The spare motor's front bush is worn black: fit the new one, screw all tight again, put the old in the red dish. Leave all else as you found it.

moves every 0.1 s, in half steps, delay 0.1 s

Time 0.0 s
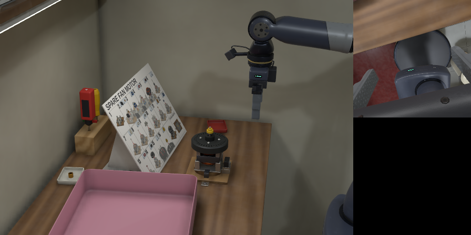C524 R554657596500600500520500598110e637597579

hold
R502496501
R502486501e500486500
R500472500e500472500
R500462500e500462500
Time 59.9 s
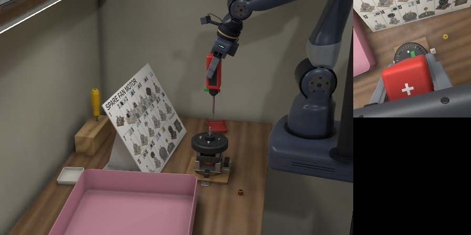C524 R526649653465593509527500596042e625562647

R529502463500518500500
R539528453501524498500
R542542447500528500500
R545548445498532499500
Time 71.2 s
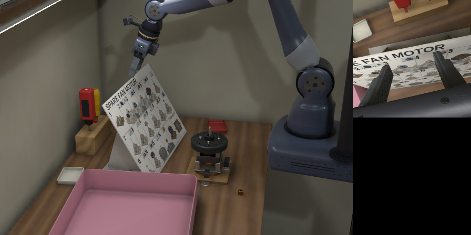C524 R468660679465593508522500598059e565571657

R569512469499500493500
R577518457498498487500
R591520449497498485500
R596520447496500482500
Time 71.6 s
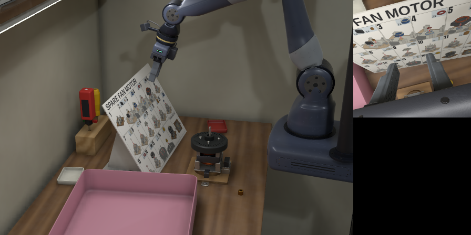C524 R488664669473596506521500598042e576566653

R600520444496500482500
R600520444496500482500
R599520446495498479500
R597520445495498479500
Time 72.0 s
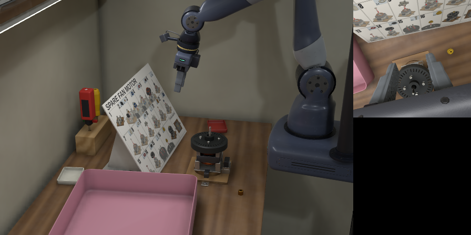C524 R506668658485599504521500598042e586563649

R593522448496500482500
R580530456497500485500
R564542464496500486500
R542556477497500489500
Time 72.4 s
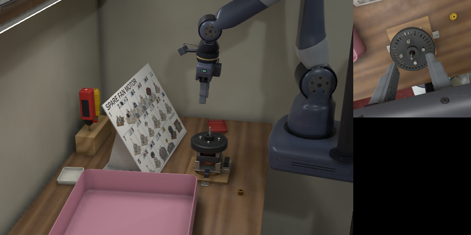C524 R524674648496600501521500598042e592562647

R524568488498500492500
R509562496
R503548499
R502526501
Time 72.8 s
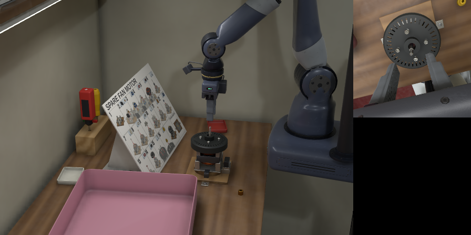C524 R527687647500600500521500598042e582564647

hold
hold
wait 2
R499500502
R497502501
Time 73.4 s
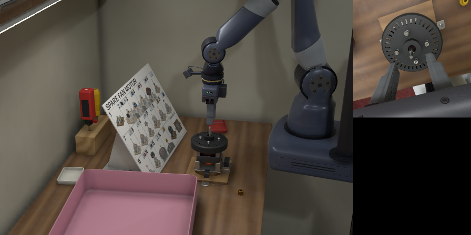C524 R527688647500600500521500598042e581564647

hold
hold
R501498503
hold
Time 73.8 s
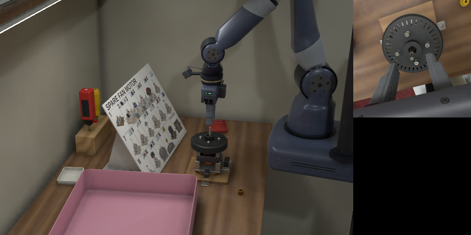C524 R527689647500600500521500598042e581564647

R499502502
R496518503
R493536505500498500500
R493548505
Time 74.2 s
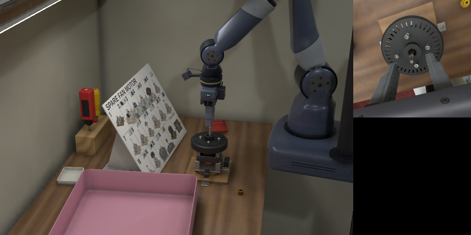C524 R526693647500600500520500598042e577566647

R496552503
R502542501
R502530501
R500514500
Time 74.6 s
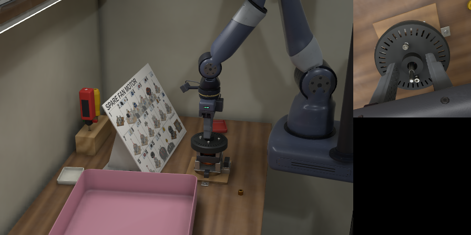C524 R525702647500600500520500598042e568569647

hold
R502498501
R502498501500500500460
R502498501500500500460
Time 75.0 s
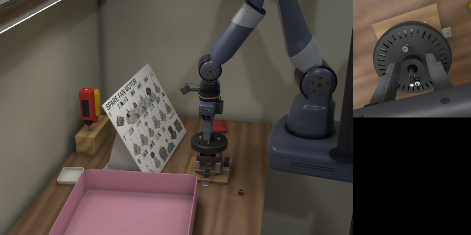C524 R525702647500600500520500598038e567570647

R502498501500500500462
hold
hold
hold
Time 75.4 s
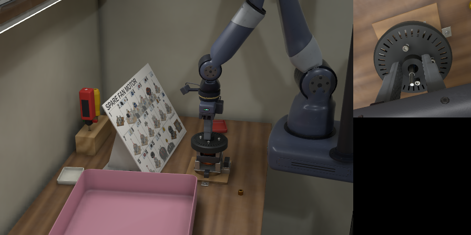C524 R525702647500600500520500598031e567570647

R503498499
R505498496
hold
R502496501
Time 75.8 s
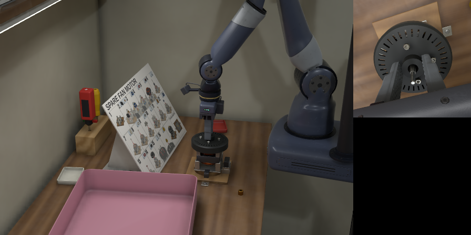C524 R526702647500600500520500598031e567569647

R501494503
R501492503
hold
hold
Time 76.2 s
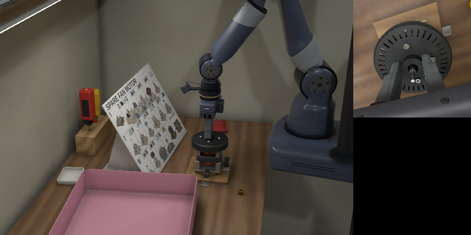C524 R526701647500600500520500598031e568569647

hold
R502496501
R502492501
R500490500
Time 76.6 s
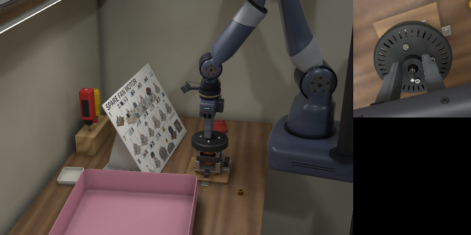C524 R526701647500600500520500598031e569569647

R500490500
R502492501
R502490501
R502480501
